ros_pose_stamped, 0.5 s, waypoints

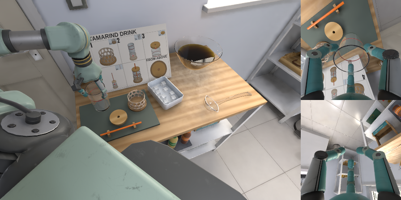R 448 -346 200, 42 -4 -91, 54 82 21, 34, tips 0 -25 146, 21 12 147, -22 13 147. L 286 463 169, 0 0 -100, -84 54 0, 72, tips 0 45 146, 38 -22 146, -38 -22 146. Base. Head 35 52. Camera 84 44 632, 50 35 -79, 57 -82 0
right_pose: {position: {x: 0.4482, y: -0.3458, z: 0.1999}, orientation: {x: 0.299, y: 0.929, z: 0.047, w: 0.211}}
right_gripper: {position: 0.0336}
right_thumb: {thumb_x: 0.0000, thumb_y: -0.0249, thumb_z: 0.1465}
right_index: {index_x: 0.0212, index_y: 0.0122, index_z: 0.1468}
right_middle: {middle_x: -0.0217, middle_y: 0.0125, middle_z: 0.1465}
left_pose: {position: {x: 0.2863, y: 0.4629, z: 0.1690}, orientation: {x: 0.478, y: -0.879, z: -0.001, w: 0.001}}
left_gripper: {position: 0.0722}
left_thumb: {thumb_x: 0.0000, thumb_y: 0.0452, thumb_z: 0.1462}
left_index: {index_x: 0.0377, index_y: -0.0215, index_z: 0.1463}
left_middle: {middle_x: -0.0379, middle_y: -0.0219, middle_z: 0.1463}
base: {forward: 0.0000, left: 0.0000, turn_left: 0.000}
head: {pan: 0.609, tilt: 0.913}

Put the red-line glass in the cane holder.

right_pose: {position: {x: 0.4487, y: -0.3462, z: 0.1993}, orientation: {x: 0.299, y: 0.929, z: 0.047, w: 0.211}}
right_gripper: {position: 0.0338}
right_thumb: {thumb_x: 0.0000, thumb_y: -0.0254, thumb_z: 0.1467}
right_index: {index_x: 0.0216, index_y: 0.0123, index_z: 0.1469}
right_middle: {middle_x: -0.0214, middle_y: 0.0123, middle_z: 0.1469}
left_pose: {position: {x: 0.4128, y: 0.3610, z: 0.2044}, orientation: {x: 0.478, y: -0.879, z: -0.001, w: 0.000}}
left_gripper: {position: 0.0572}
left_thumb: {thumb_x: 0.0000, thumb_y: 0.0271, thumb_z: 0.1423}
left_index: {index_x: 0.0148, index_y: -0.0087, index_z: 0.1393}
left_middle: {middle_x: -0.0146, middle_y: -0.0083, middle_z: 0.1396}
head: {pan: 0.609, tilt: 0.912}
